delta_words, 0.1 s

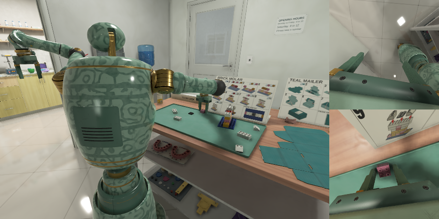R 290 429 1132, 1 100 0, 67 -1 -74, 48. L -814 118 950, 0 100 0, 100 0 -7, 110. Base. Camera 453, -1 34 94, 100 2 0

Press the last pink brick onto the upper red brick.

R right 0 close 40 L right 0 B500500500
